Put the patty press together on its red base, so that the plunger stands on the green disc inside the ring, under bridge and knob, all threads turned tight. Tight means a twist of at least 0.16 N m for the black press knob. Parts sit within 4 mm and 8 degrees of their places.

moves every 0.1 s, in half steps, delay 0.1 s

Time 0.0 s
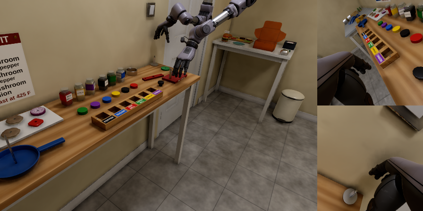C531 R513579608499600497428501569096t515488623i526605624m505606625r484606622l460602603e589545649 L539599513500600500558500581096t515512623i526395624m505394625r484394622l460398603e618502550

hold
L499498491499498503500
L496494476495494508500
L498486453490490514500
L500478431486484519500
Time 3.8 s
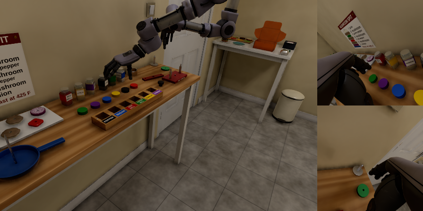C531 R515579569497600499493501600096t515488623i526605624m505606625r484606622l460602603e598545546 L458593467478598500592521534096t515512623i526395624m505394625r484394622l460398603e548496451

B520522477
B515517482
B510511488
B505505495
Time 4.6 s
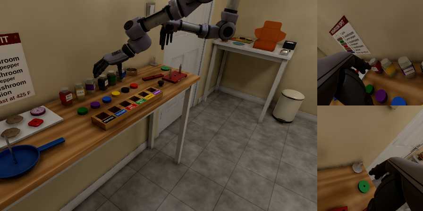C531 R513579566497600499500501600096t515488623i526605624m505606625r484606622l460602603e595545538 L450593468478598502594521527096t515512623i526395624m505394625r484394622l460398603e540496446

hold
R500504500 L500504500
R500516500e500516500 L500516500e500516500
R500532500e500534500 L502532499e497528499
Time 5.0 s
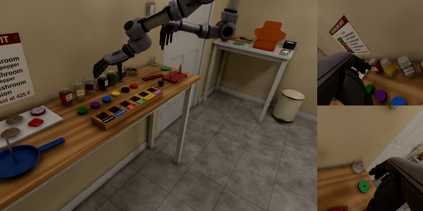C531 R513580566497600499500501600096t515488623i526605624m505606625r484606622l460602603e595546538 L450594468478597502594521528096t515512623i526395624m505394625r484394622l460398603e541498446

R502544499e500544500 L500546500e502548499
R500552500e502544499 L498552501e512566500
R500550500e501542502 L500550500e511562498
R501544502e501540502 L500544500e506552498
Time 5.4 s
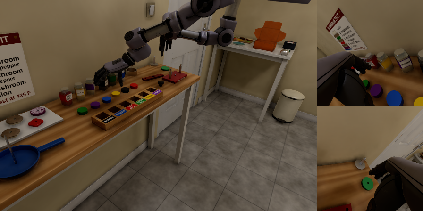C531 R513591566497600499500501600096t515488623i526605624m505606625r484606622l460602603e595555538 L450605468478598502594521527096t515512623i526395624m505394625r484394622l460398603e542510446

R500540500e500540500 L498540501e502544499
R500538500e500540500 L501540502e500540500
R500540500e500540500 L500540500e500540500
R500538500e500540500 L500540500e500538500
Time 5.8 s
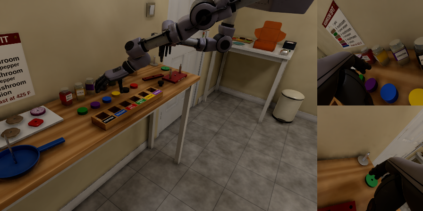C531 R513600566497600499500501600096t515488623i526605624m505606625r484606622l460602603e595564538 L450614468478598502594521527096t515512623i526395624m505394625r484394622l460398603e542520446

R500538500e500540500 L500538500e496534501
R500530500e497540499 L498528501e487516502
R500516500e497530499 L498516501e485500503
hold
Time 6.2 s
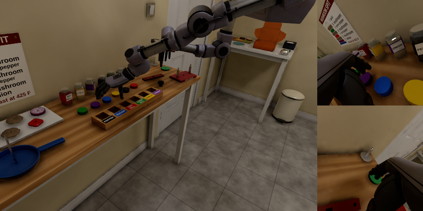C531 R513606566498600499500501600096t515488623i526605624m505606625r484606622l460602603e595571538 L450620468478597502594521527096t515512623i526395624m505394625r484394622l460398603e541524446

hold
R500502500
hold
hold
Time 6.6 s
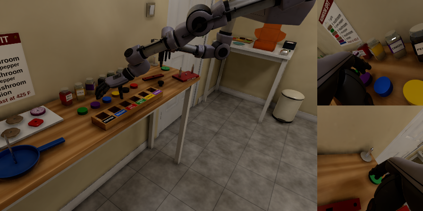C531 R513606566497600499500501600096t515488623i526605624m505606625r484606622l460602603e595572538 L450620468478597502594521527096t515512623i526395624m505394625r484394622l460398603e540524446

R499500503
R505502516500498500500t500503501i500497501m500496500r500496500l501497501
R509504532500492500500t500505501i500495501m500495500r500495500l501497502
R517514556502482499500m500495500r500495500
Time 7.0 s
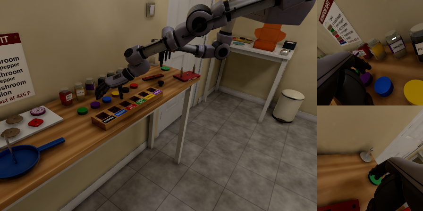C531 R514606568497600499498501600096t515489624i526604625m505604625r484604622l461600604e596572540 L450620468478597502594521527096t515512623i526395624m505394625r484394622l460398603e540524446

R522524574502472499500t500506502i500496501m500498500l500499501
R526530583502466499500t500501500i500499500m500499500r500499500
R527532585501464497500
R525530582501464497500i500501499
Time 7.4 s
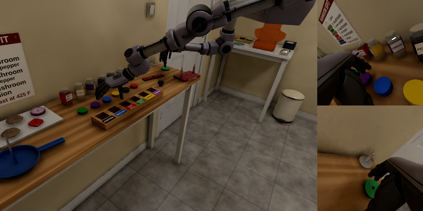C531 R519613587499600499473500596091t515494625i525599626m505601625r484600622l461598605e609568565 L450620468478598502594521527096t515512623i526395624m505394625r484394622l460398603e540524446

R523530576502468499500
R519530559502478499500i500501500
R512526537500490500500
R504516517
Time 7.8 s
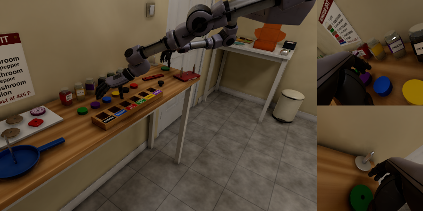C531 R523619599501600500457500590092t515494624i525601625m505601625r484600622l461598605e616560580 L450620468478597502594521527096t515512623i526395624m505394625r484394622l460398603e540524446

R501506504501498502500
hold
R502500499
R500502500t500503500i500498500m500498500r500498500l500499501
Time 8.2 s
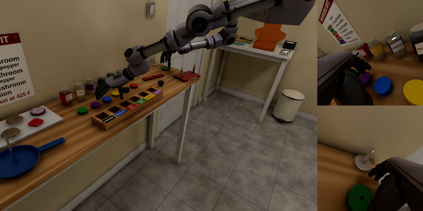C531 R523620600500600500456500590092t515494624i525600626m505601625r484600622l461598605e616560581 L450620468478597502594521527096t515512623i526395624m505394625r484394622l460398603e540524446

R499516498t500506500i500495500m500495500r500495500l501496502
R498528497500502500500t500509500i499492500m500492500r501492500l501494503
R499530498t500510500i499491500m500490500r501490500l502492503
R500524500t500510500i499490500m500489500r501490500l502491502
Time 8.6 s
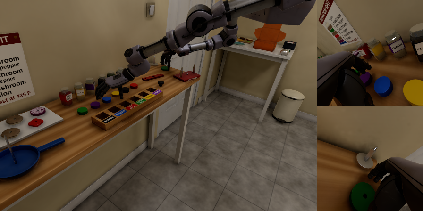C531 R523625600500600500457500590074t515503624i525592626m505592625r485592622l463592608e615562578 L450620468478597502594521527096t515512623i526395624m505394625r484394622l460398603e540524446

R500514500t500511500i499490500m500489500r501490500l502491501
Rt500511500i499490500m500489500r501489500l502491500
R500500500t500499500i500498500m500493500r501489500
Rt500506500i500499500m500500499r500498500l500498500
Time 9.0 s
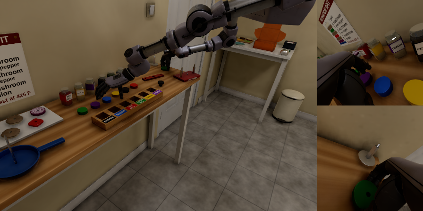C531 R523626600500600500457500590060t515508624i524583626m505583626r486578622l465580609e615562577 L450620468478597502594521527096t515512623i526395624m505394625r484394622l460398603e540524446

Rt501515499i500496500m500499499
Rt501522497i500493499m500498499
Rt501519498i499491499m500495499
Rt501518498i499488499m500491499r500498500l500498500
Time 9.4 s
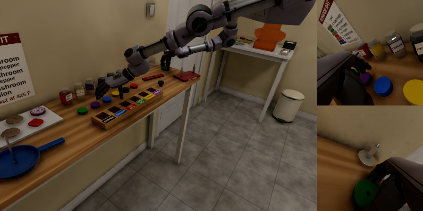C531 R523626600500600500457500590058t515513624i524585625m505586625r486580622l465580609e615562577 L450620468478597502594521527096t515512623i526395624m505394625r484394622l460398603e540524446

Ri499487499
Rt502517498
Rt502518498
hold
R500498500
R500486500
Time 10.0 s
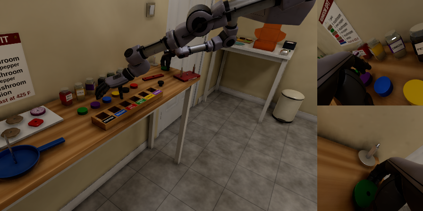C531 R523626600500600500457500590058t515512624i524584625m505585625r486578622l465579609e615562577 L450620468478597502594521527096t515512623i526395624m505394625r484394622l460398603e540524446

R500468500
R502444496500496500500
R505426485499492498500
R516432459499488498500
